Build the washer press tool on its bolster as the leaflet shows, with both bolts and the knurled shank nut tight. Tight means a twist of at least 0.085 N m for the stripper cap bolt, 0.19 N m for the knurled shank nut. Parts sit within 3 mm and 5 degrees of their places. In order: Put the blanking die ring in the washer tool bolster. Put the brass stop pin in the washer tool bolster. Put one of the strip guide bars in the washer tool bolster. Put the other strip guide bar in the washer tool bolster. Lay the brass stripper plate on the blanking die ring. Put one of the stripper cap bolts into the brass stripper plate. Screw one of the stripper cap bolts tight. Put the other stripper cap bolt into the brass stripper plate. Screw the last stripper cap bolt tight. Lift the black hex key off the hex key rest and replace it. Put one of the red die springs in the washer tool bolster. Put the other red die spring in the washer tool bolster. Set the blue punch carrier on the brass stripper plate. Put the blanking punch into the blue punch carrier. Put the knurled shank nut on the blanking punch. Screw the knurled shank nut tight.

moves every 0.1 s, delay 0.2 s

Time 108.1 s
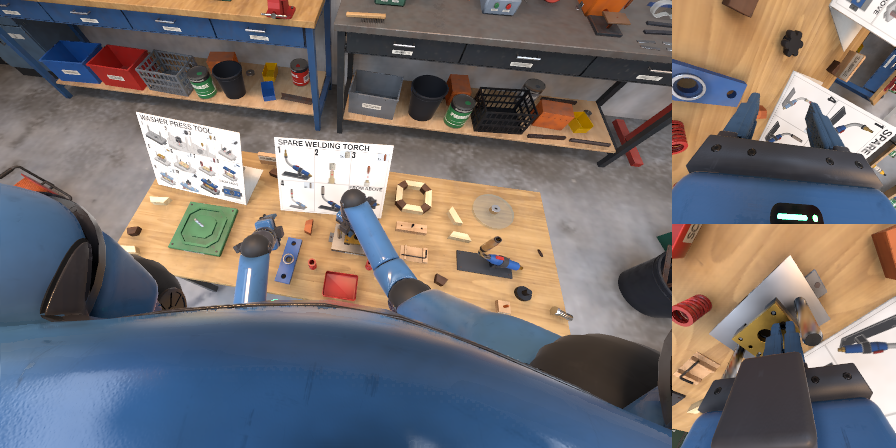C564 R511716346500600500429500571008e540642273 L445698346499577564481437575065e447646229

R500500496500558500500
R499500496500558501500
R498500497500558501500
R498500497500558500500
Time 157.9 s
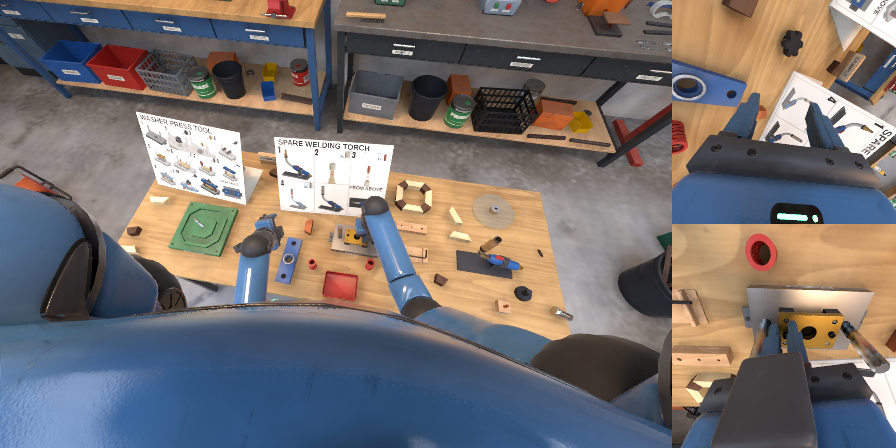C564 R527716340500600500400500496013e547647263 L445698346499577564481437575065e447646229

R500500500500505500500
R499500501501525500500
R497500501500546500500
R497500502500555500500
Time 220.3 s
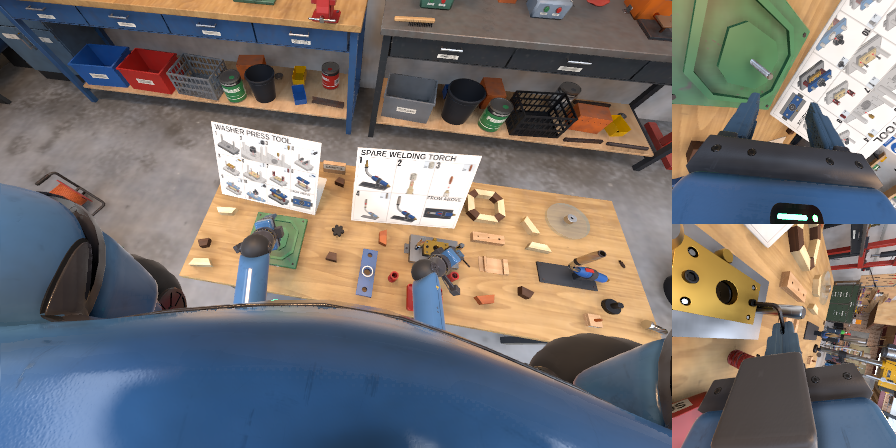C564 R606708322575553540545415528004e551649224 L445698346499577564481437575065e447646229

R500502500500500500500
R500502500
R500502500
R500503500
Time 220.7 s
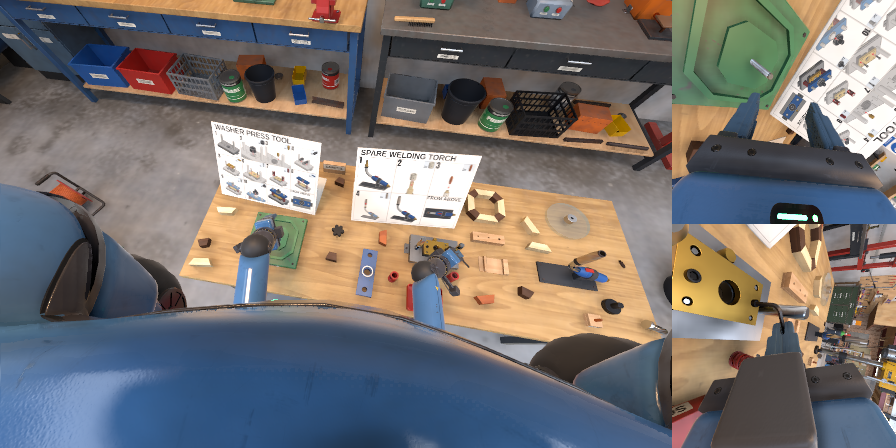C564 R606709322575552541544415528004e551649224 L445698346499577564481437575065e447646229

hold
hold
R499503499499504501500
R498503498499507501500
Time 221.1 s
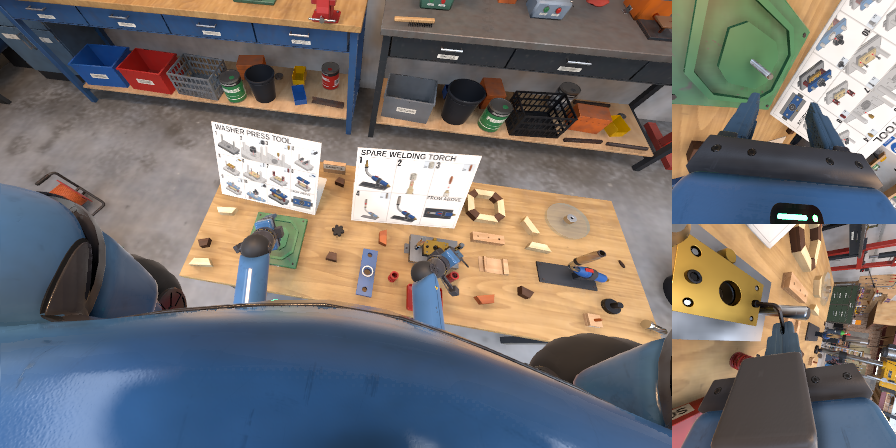C564 R607709322575552541544414527004e551649225 L445698346499577564481437575065e448646229

R498502499498505500500
hold
hold
R501503501499495500500
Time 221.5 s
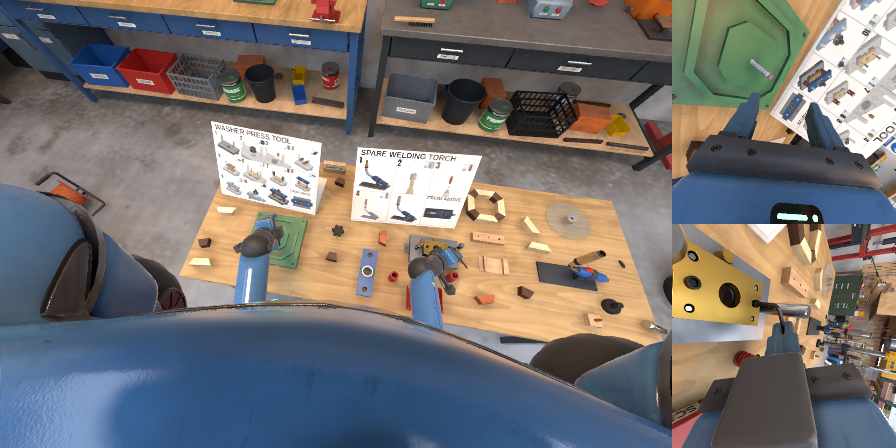C564 R606709322578552536546415524004e552649227 L445698346499577564481437575065e447646229

R502502502499491500500
R503502502500490501500
R502502502500490500500
R501501501499493500500
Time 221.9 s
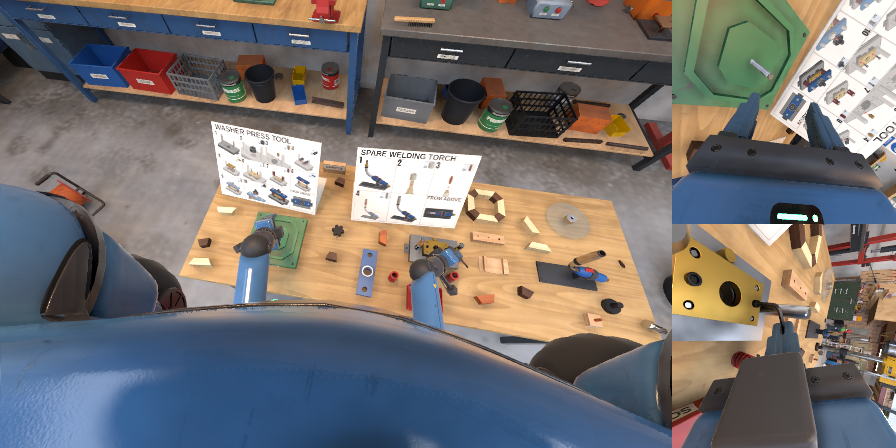C564 R607709322575552541544415528004e550649224 L445698346499577564481437575065e447646229

hold
hold
hold
R499499500500503500500
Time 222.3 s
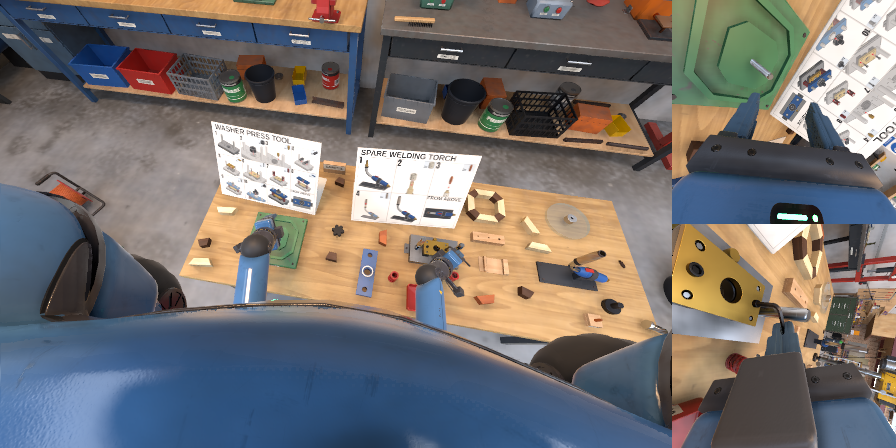C564 R607709322571552547542415531004e549649223 L445698346499577564481437575065e447646229

R499496500500506500500
R499496500500505500500
R499497500500503500500
R499500499
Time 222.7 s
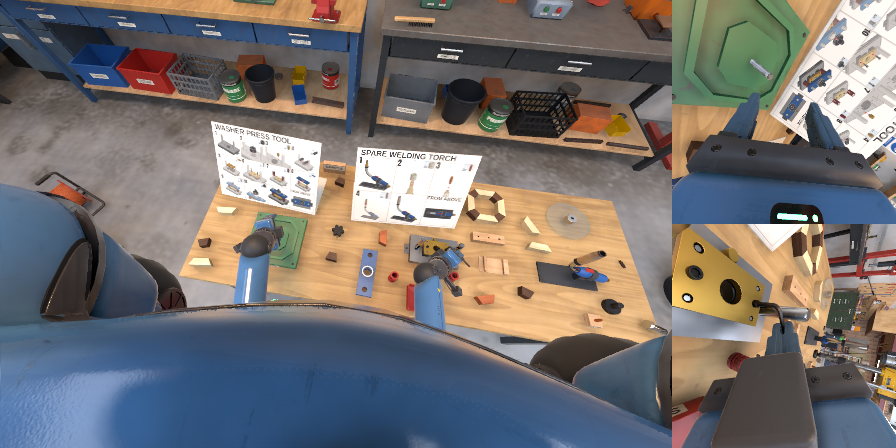C564 R607708322574553542544415529004e550649224 L445698346499577564481437575065e447646229

R500501499
R500502500
R500502500
R500502500
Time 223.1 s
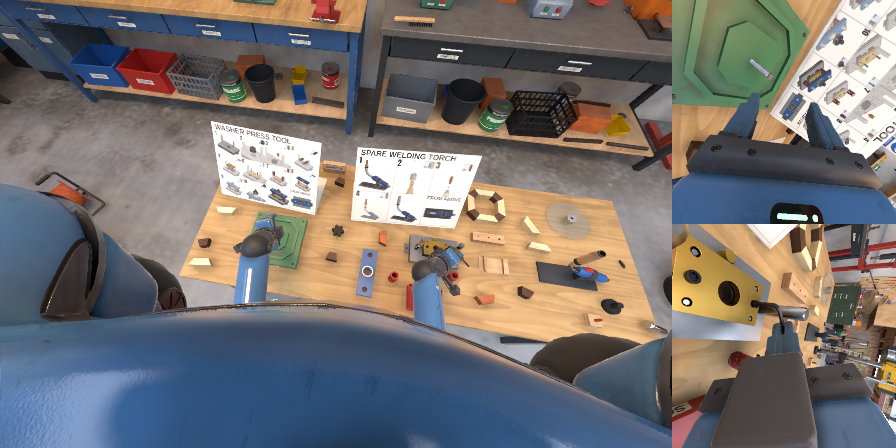C564 R607708322574553541544415529004e551649224 L445698346499577564481437575065e447646229

R500503500
hold
R500501500500501500500
R499501500500504500500
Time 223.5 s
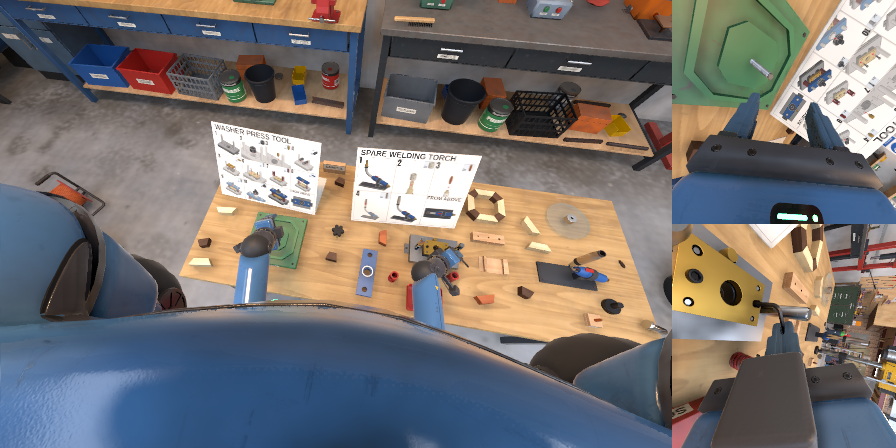C564 R607709322575553541544415528004e551649225 L445698346499577564481437575065e447646229

R498501499500507500500
hold
hold
hold
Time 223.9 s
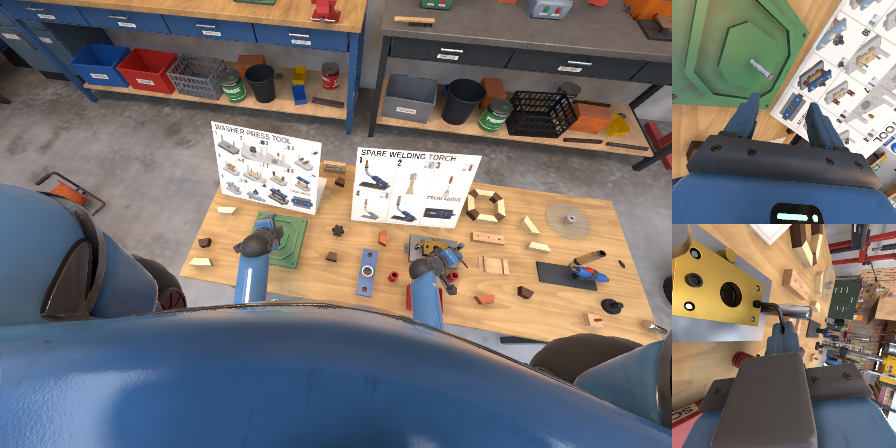C564 R606709322577552537546415525004e552649227 L445698346499577564481437575065e447646229

R499500499500504500500
R497500498500509500500
R496500498499513500500
R495501498499515501500
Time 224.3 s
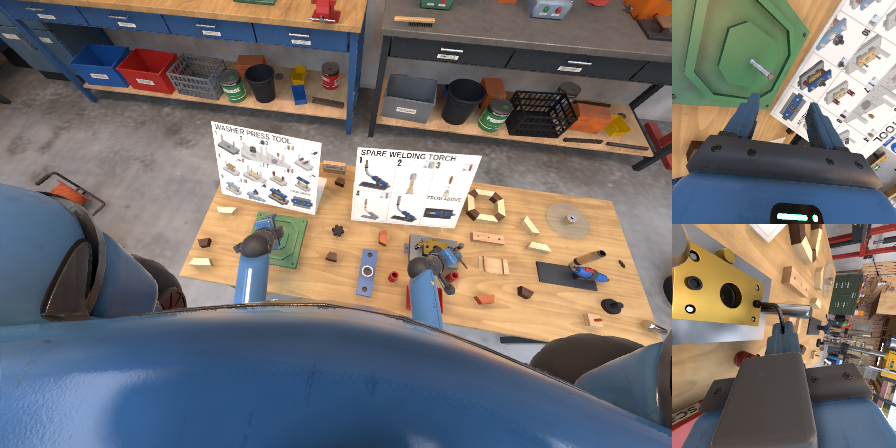C564 R606709321579552533547415522004e552650229 L445698346499577564481437575065e447646229

R495501498500516501500
R495501498501517501500
R495501498501517501500
R494501499500517500500
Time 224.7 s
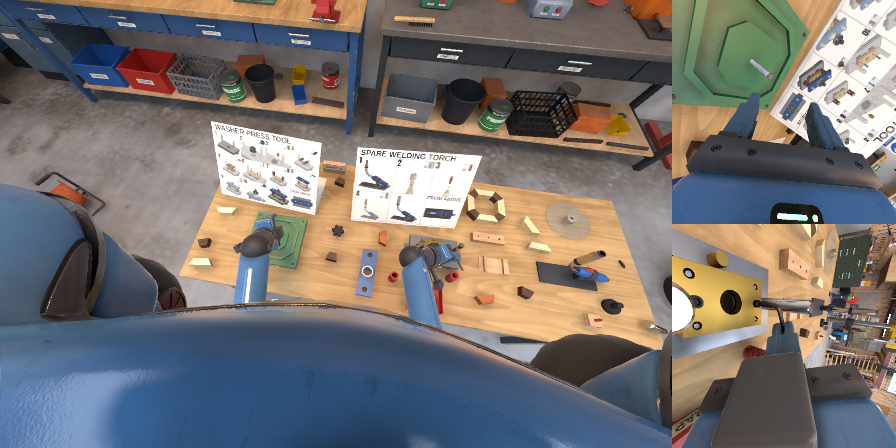C564 R604709320584552516550415514004e553650237 L445698346499577564481437575065e447646229

R494501499500517500500
R494501499501516501500
R496501500501510501500
hold
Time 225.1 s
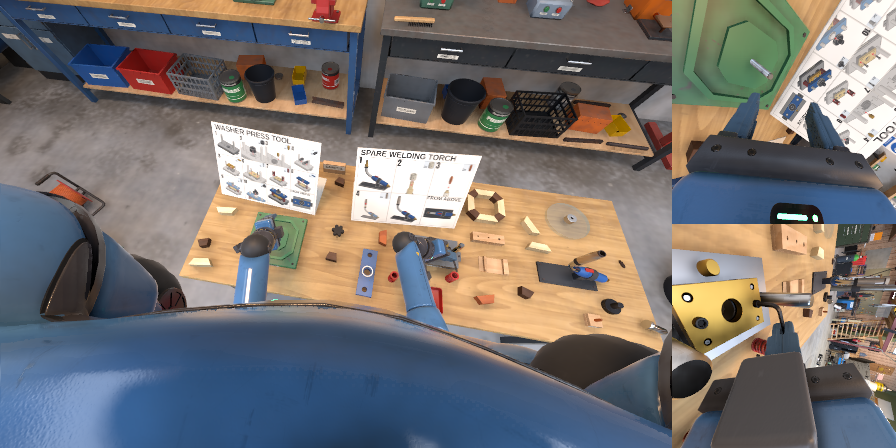C564 R601709320586551495552414501005e553650249 L445698346499577564481437575065e447646229

R501500500500498501500
R503500501499494501500
R504500501498491500500
R504500501498491500500
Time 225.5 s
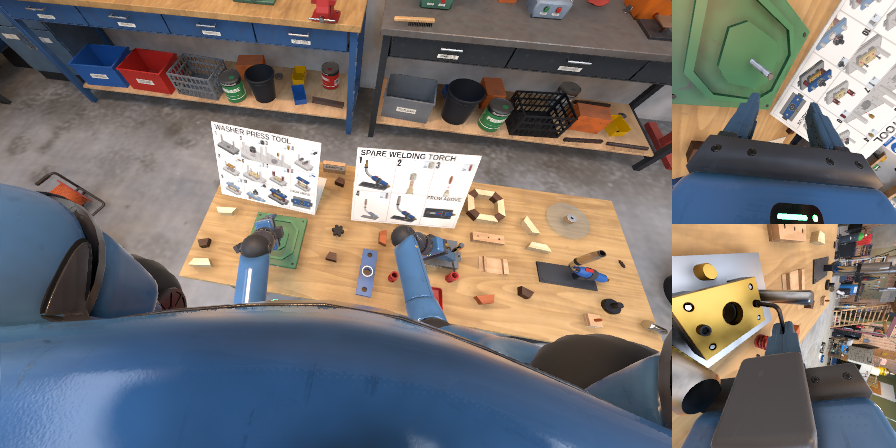C564 R601709320585552489552415498004e553649252 L445698346499577564481437575065e447646229

R503500500499494500500
R501500500499498500500
hold
hold
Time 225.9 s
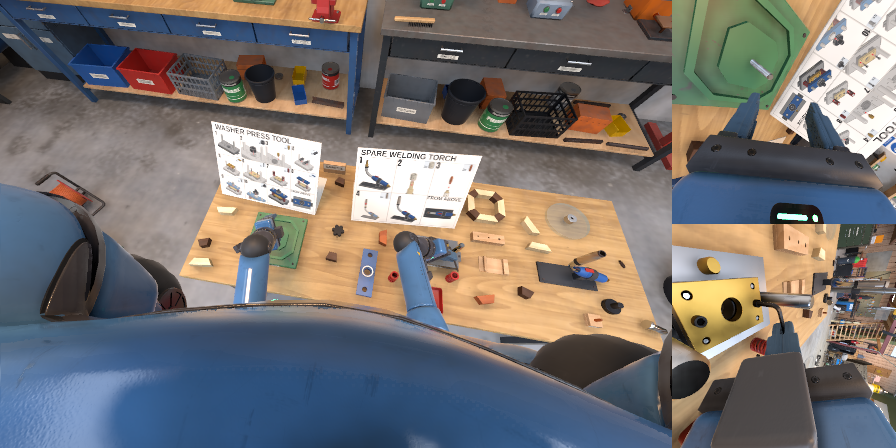C564 R602709320585552498552415506004e553650247 L445698346499577564481437575065e447646229

hold
R501499500
R501498500
R500497500
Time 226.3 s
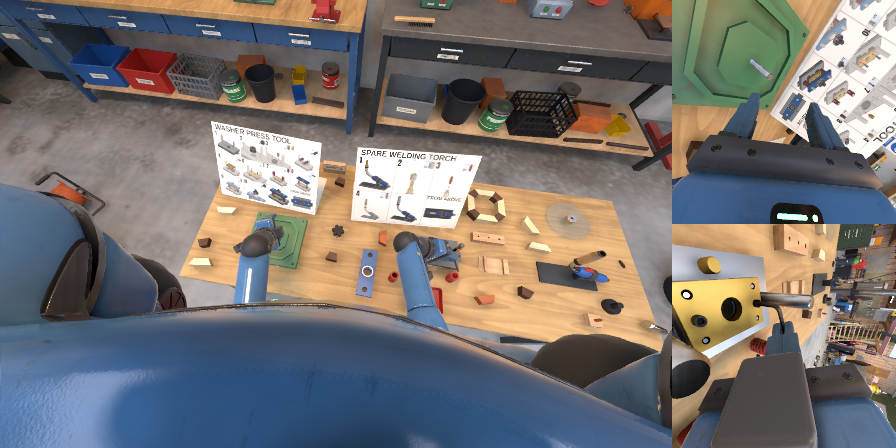C564 R602709320585552497552415507004e553650247 L445698346499577564481437575065e447646229

R500496500
R500495500
R500495500
hold
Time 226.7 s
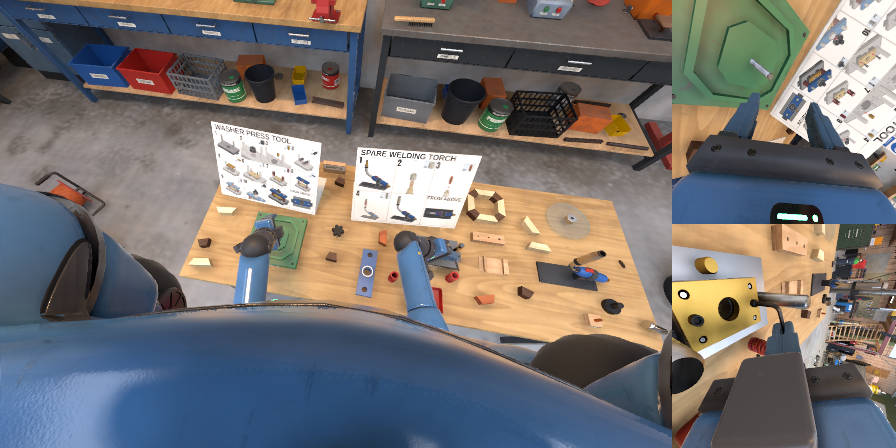C564 R602708320585552497552415507004e553650246 L445698346499577564481437575065e447646229

hold
hold
R501494500501500500500
R501488499502501501500
R503482499506502503500
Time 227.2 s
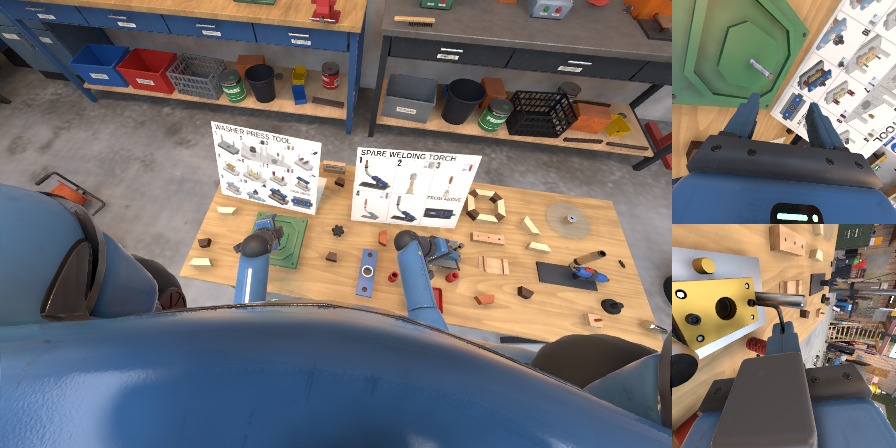C564 R602707320585552497552415507004e553650246 L445698346499577564481437575065e447646229

R506476499511503504500
R510469499517505508500
R515465499523508511500
R519464498527510514500
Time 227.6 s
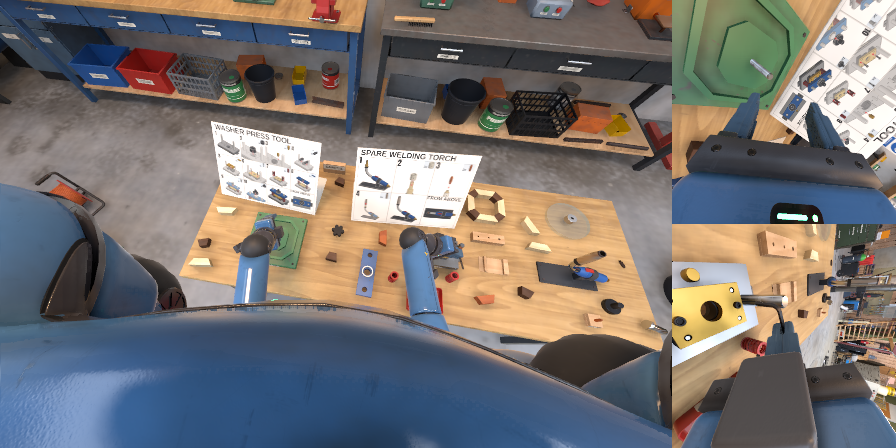C564 R604699320583556500556417497004e553650241 L445698346499577564481437575065e447646229

R521467498527511515500
R523471498525512515500
R525476497523512516500
R528485497522513518500
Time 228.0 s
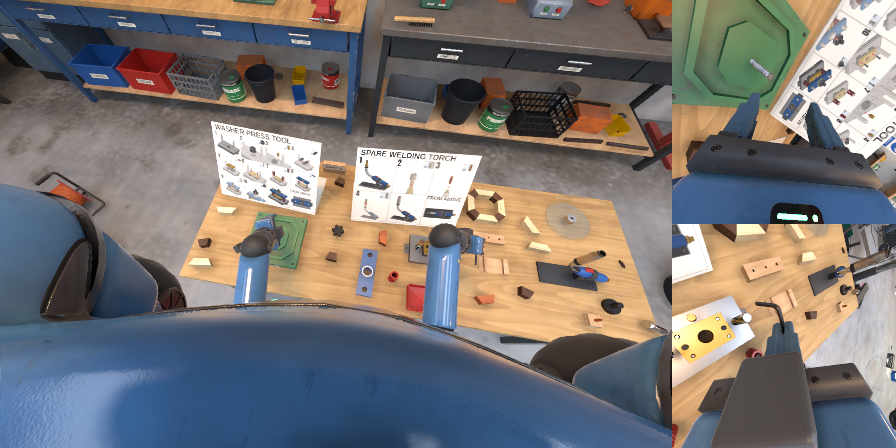C564 R613682319569571515569443455004e551650233 L445698346499577564481437575065e447646229

R532493496522515519500
R534504496521516521500
R532515496520516522500
R527523496517515522500
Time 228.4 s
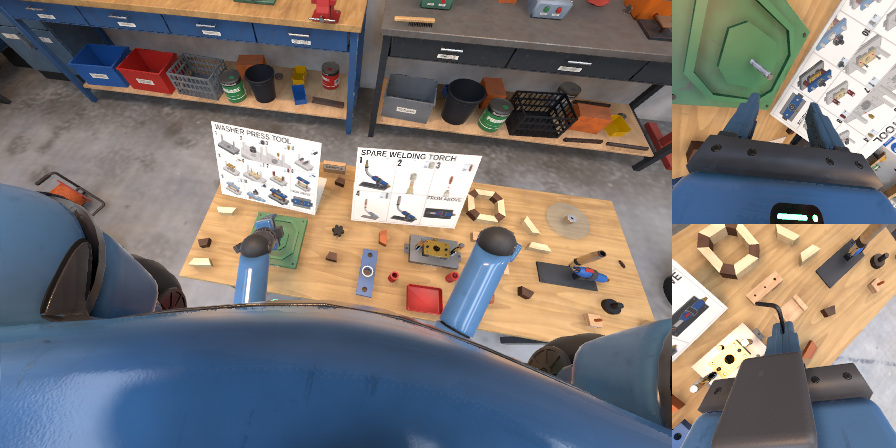C564 R626677317552581529566484427004e552650238 L445698346499577564481437575065e447646229

R522528497515515521500
R519532498514516523500
R517535498513517525500
R516537497512518526500
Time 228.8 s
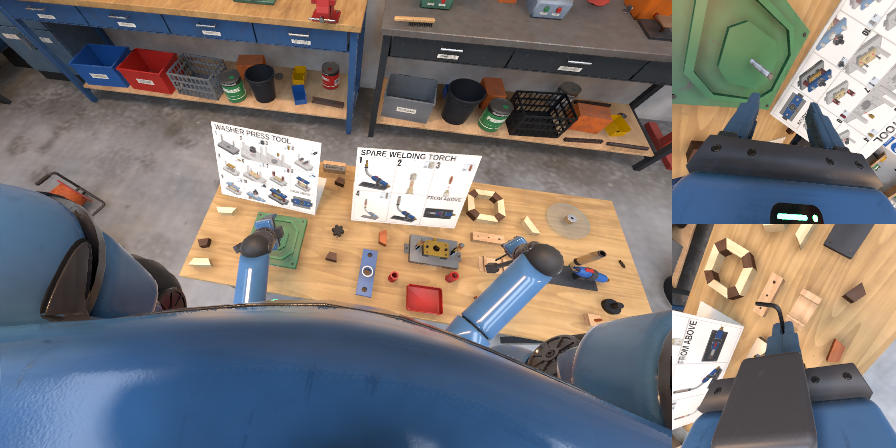C564 R637689316531586541545524414004e559650243 L445698346499577564481437575065e447646229

R514537498510517526500
R511534498508515524500
R509530498505512519500
R506527499503508514500
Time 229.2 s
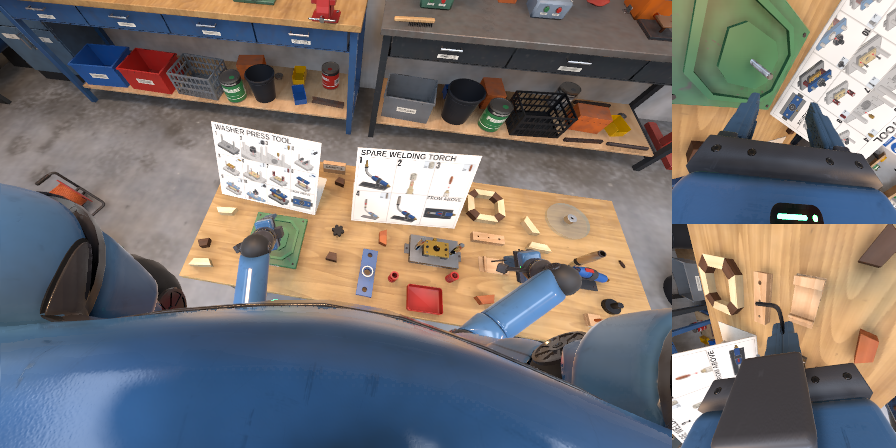C564 R644705315509586551506550414004e571648248 L445698346499577564481437575065e447646229

R503525499502505509500
R501522499501503504500
R500519499
R500515500
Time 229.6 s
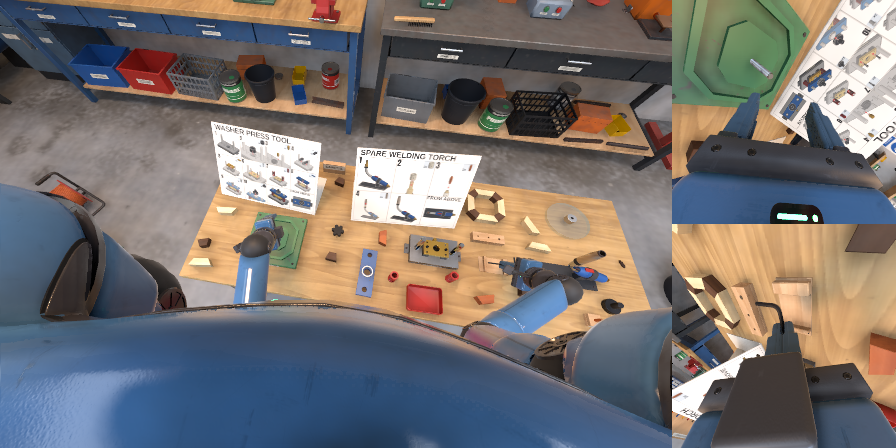C564 R647716315498584554487554417004e577646250 L445698346499577564481437575065e447646229

R499513500
R500509500
R500506500
hold
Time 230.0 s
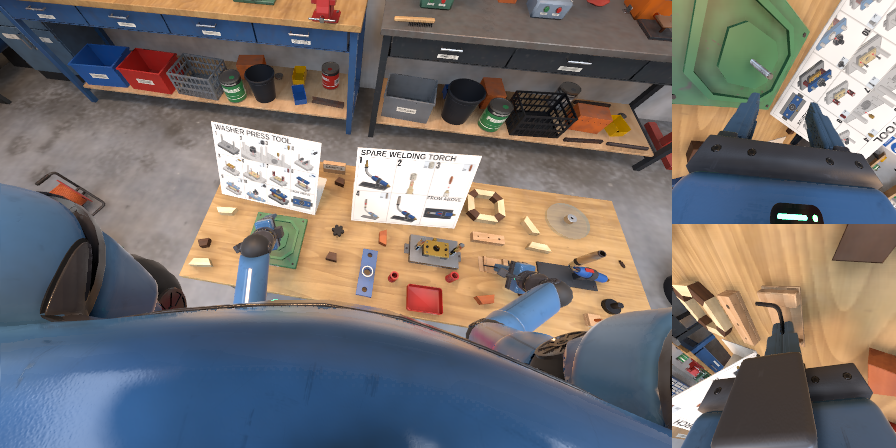C564 R647724315498584555486554417004e580645251 L445698346499577564481437575065e447646229

hold
hold
hold
R500501500
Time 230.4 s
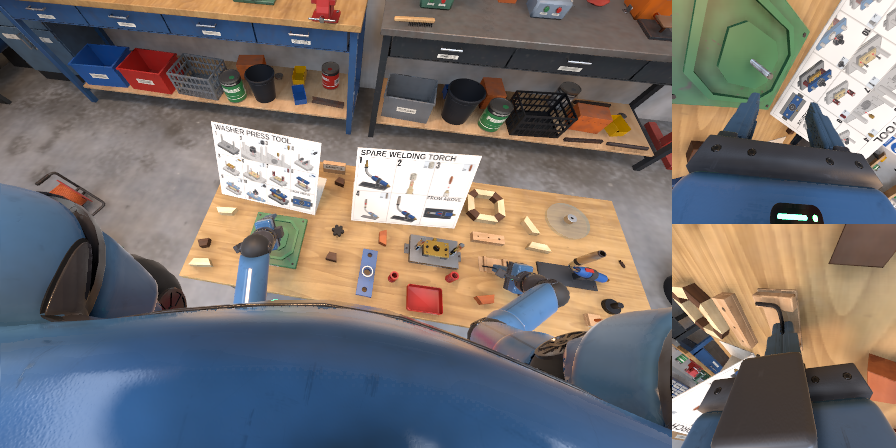C564 R647725315498584555486554417004e581645252 L445698346499577564481437575065e447646229

R500502500
hold
R500501500
hold
hold
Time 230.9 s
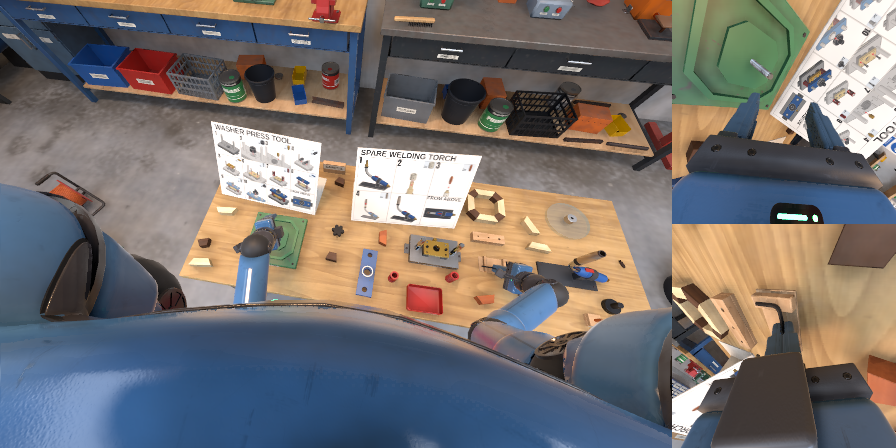C564 R647726315498584555486554417004e581645252 L445698346499577564481437575065e447646229

R500500499500500500516
hold
hold
hold
hold
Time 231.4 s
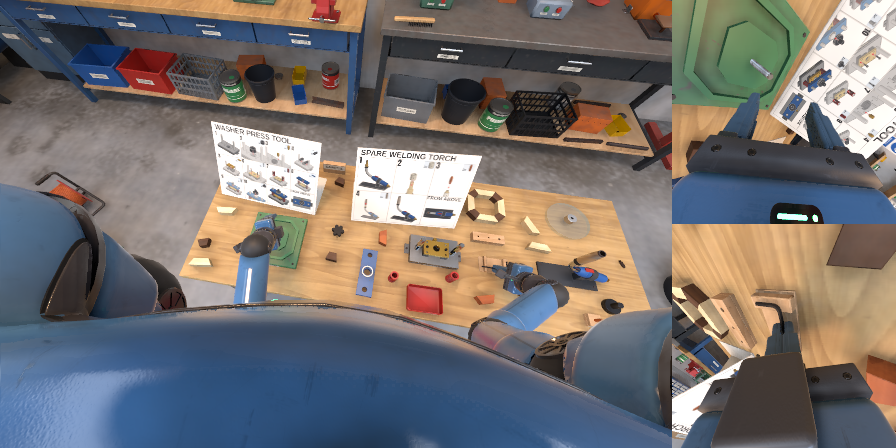C564 R647726314498584555486554417004e581645252 L445698346499577564481437575065e447646229

hold
R500501500
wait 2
R500495496
R500488491
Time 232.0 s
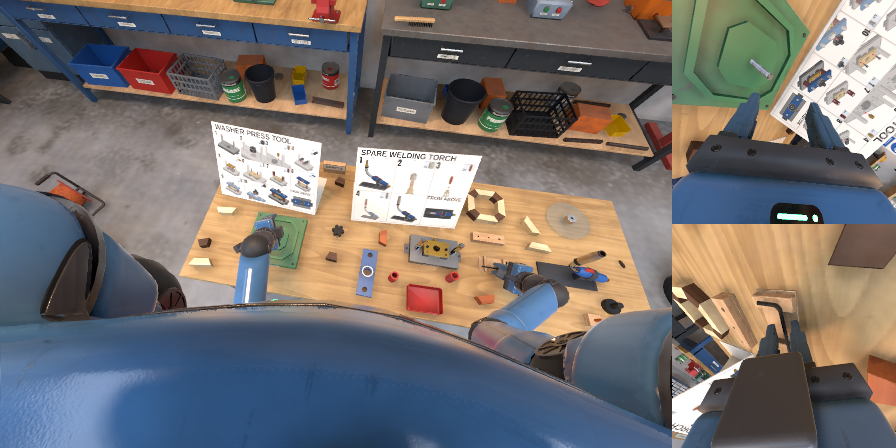C564 R647726315498584555486554417020e582645252 L445698346499577564481437575065e447646229

R501481488
R501479487
R500487491
hold
